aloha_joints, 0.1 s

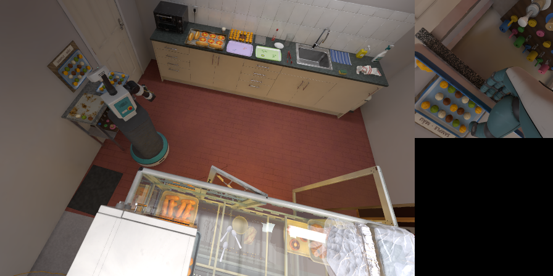R joints 4 27 67 139 -46 59, 516 -273 9, 63 45 63, 58 28 -77, 55, tips 15 12 125, 21 82 125, 4 81 125, -13 83 122, -27 84 109. Torso joints 394. Base. Camera -1216 183 1612, 27 -36 -89, -73 -69 6
[0.078, 0.475, 1.171, 2.425, -0.807, 1.029, 0.57, 0.015, 0.012, 0.125, 0.021, 0.082, 0.125, 0.004, 0.081, 0.125, -0.013, 0.083, 0.122, -0.027, 0.084, 0.109, 0.394, 0.000, 0.000, 0.000]

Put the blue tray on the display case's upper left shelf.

[0.083, 0.458, 1.144, 2.470, -0.813, 1.056, 0.57, 0.015, 0.012, 0.125, 0.021, 0.082, 0.125, 0.004, 0.082, 0.125, -0.013, 0.083, 0.122, -0.027, 0.084, 0.109, 0.394, 0.000, 0.000, 0.000]
